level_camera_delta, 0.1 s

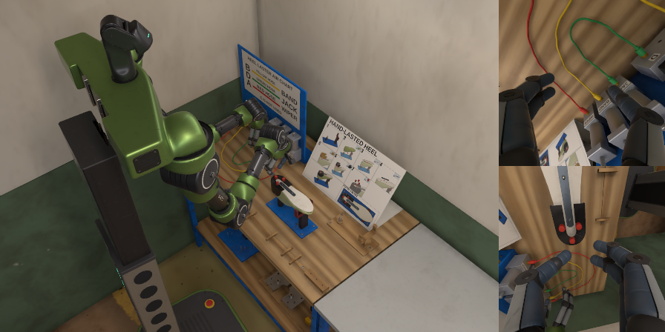R 12 1474 1404, -21 98 4, -76 -14 -63, 29, tips 0 -24 145, 12 25 147, -12 19 145. L -59 1546 1663, -8 100 3, 36 0 93, 80, tips 0 49 146, 12 -48 147, -12 -48 147. Base. Camera 2506, -4 72 69, 100 6 0

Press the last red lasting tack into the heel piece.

R499460445499500500520t500491500i500508500m500513501 L500500500500500500501t500500500i500500500m500500500 B500500500
